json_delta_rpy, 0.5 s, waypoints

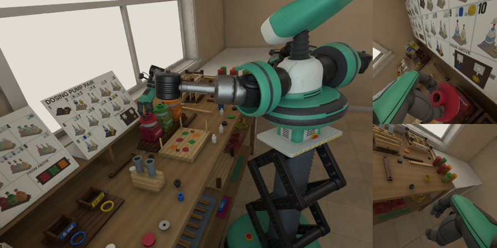R 460 -326 208, 0 -1 -100, 98 -18 0, 32, tips 16 23 125, 23 70 126, 6 70 126, -10 40 66, -22 39 60. L 465 510 185, 0 0 -100, 49 -87 0, 34, tips 15 -21 125, 24 -70 125, 6 -70 126, -10 -41 66, -21 -39 60. Base. Camera -565 710 670, 81 -32 -48, -42 -90 -10

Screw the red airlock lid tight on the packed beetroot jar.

{"right": {"position": {"x": 0.1, "y": 0.1, "z": 0.0}, "thumb": {"thumb_x": 0.0, "thumb_y": 0.2, "thumb_z": 0.0}, "index": {"index_x": 0.0, "index_y": -0.1, "index_z": 0.0}, "ring": {"ring_x": -0.1, "ring_y": 0.0, "ring_z": -0.1}, "little": {"little_x": 0.2, "little_y": -0.2, "little_z": -0.5}}, "left": {"position": {"x": 0.6, "y": -1.0, "z": -1.9}, "rotation": {"roll": -0.5, "pitch": -0.2, "yaw": -36.0}, "grip": 0.15, "thumb": {"thumb_x": 2.2, "thumb_y": -31.1, "thumb_z": -9.6}, "index": {"index_x": -1.5, "index_y": 13.5, "index_z": -4.1}, "middle": {"middle_x": -1.0, "middle_y": 14.2, "middle_z": -6.2}, "ring": {"ring_x": 0.0, "ring_y": 0.0, "ring_z": -4.7}, "little": {"little_x": 0.8, "little_y": -0.6, "little_z": -4.7}}, "base": {"forward": -0.1, "left": 0.1, "turn_left": 0.0}}
